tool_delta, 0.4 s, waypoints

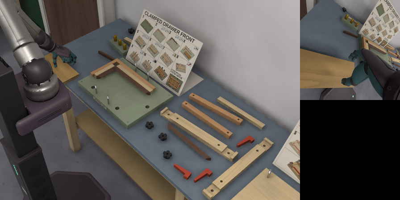R -462 1365 1629, -6 100 -3, 92 6 38, 74, tips 15 2 124, 24 91 125, 7 91 125, -10 40 66, -21 39 59. Base. Camera 1440, 0 71 70, 100 0 0

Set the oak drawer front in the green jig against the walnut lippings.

R553447525493499454499t500500500i500500500m500500500r500500500l500500499 B500500500
